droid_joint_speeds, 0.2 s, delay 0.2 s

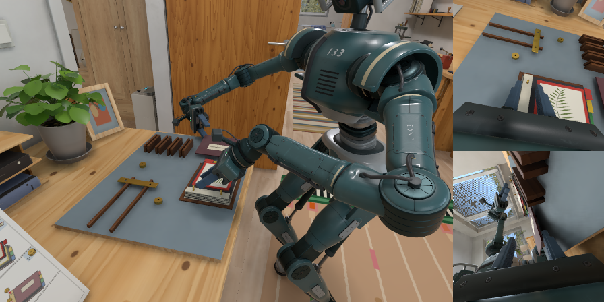R joints 50 50 -71 67 -28 87 -17, 434 -201 830, -27 94 -18, -1 -19 -98, 54. L joints 54 55 -74 123 -150 56 52, 490 142 845, 66 -30 -69, -42 -91 0, 29. Torso joints 336. Base. Camera 559 716 1255, -19 -85 -48, -98 21 3

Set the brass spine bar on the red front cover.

[0.10, 0.02, -0.08, 0.04, -0.10, -0.05, 0.28, 1.00, 0.26, -0.63, -0.05, -0.90, 0.21, -0.14, -0.29, 0.74, -0.002, 0.000, 0.000, 0.00]
